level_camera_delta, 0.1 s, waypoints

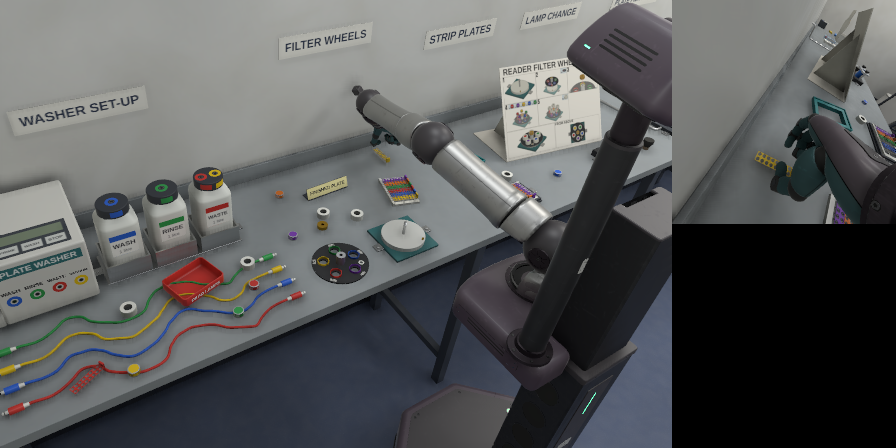R 214 956 1541, -10 98 18, 86 0 50, 13, tips 17 27 107, 17 67 108, 7 43 74, -10 40 66, -21 39 60. Base. Camera 1007, 4 64 76, 100 -6 0

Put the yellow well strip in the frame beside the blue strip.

R500510500499499499501t500500500i500501500m500500500r500500500l501500499 B500500500
